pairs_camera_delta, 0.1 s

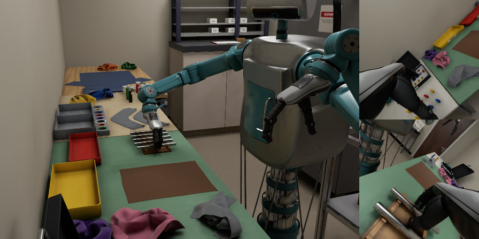R -97 105 1496, 0 95 30, 29 29 -91, 32, tips 15 23 124, 21 70 126, 4 70 125. L 254 30 810, 0 95 31, 96 -9 27, 96, tips 15 12 123, 21 -106 124, 4 -106 125. Base. Camera 589, 0 -95 -31

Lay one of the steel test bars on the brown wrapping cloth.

R: position x=+0 y=+0 z=+0 grip=-6 thumb thumb_x=+0 thumb_y=+5 thumb_z=+0 index index_x=+0 index_y=-6 index_z=+0 middle middle_x=+0 middle_y=-5 middle_z=+0
